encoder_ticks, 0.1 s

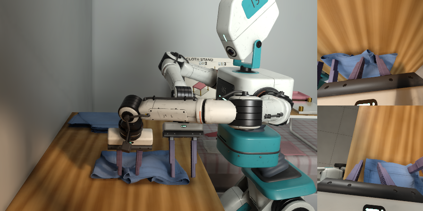R joints 109 -15 -104 82 -71 53 6, 345 245 806, 2 38 -93, 100 -5 0, 55. L joints 105 53 -108 81 126 -75 109, 520 241 820, -2 -47 -88, 100 -5 0, 43. Torso joints 199. Base. Camera 607 1384 1288, -15 -96 -22, -99 14 4
3291,1881,869,2983,1246,2651,2114,55,3239,2648,821,2965,3483,1194,3284,43,199,0,0,2048

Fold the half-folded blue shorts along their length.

3286,1879,866,2977,1245,2650,2110,40,3236,2650,820,2970,3481,1199,3285,32,199,0,0,2048
